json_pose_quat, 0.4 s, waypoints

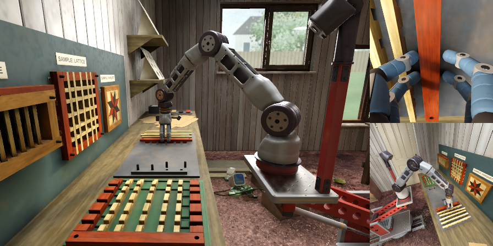R 776 -350 885, 0 0 -100, 0 100 0, 34, tips 19 -25 146, 18 25 146, -18 26 146, -18 -26 146. Camera 657 808 1245, 1 -97 -23, -100 -1 0
{"arm": {"position": [0.776, -0.350, 0.885], "rotation": [0.001, 0.000, -1.000, 0.001], "gripper": 0.034, "thumb": [0.019, -0.025, 0.146], "index": [0.018, 0.025, 0.146], "middle": [-0.018, 0.026, 0.146], "ring": [-0.018, -0.026, 0.146]}}

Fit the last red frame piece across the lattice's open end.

{"arm": {"position": [0.776, -0.351, 0.887], "gripper": 0.031, "thumb": [0.019, -0.024, 0.146], "index": [0.018, 0.023, 0.146], "middle": [-0.018, 0.019, 0.146], "ring": [-0.018, -0.018, 0.146]}}
